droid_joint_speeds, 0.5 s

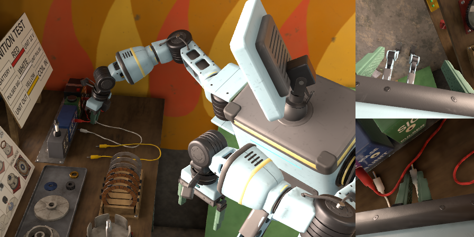R joints 97 116 -95 90 89 -55 45, 212 -775 837, 9 -23 -97, -93 -37 0, 11. L joints 132 7 -85 94 -76 96 -92, 431 -39 1034, 0 0 -100, 0 -100 0, 110. Torso joints 387. Base. Camera 1122 470 1902, -62 -55 -56, -69 72 7

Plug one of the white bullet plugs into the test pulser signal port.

[0.00, 0.16, 0.00, 0.32, -0.12, -0.01, 0.19, 1.00, 0.00, 0.00, 0.00, 0.00, 0.00, 0.00, 0.00, 0.00, -0.001, 0.000, 0.000, 0.000]
